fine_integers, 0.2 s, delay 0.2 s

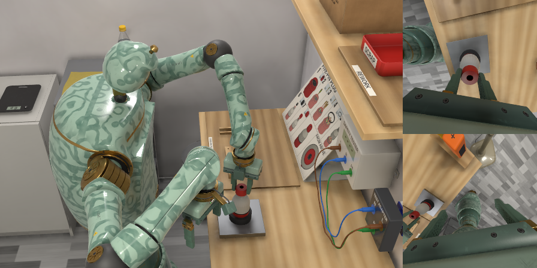R 333 -334 312, 0 0 -100, -50 -87 0, 110. L 435 -42 155, -1 0 -100, 95 -30 -1, 37. Base. Camera 386 -1090 1216, -6 78 -63, 100 6 -2
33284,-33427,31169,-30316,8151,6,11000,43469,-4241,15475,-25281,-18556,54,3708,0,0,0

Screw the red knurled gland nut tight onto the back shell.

33371,-33413,31165,-30321,8153,12,11000,43518,-4224,15119,-30914,-5684,191,2851,-5,-1,-3
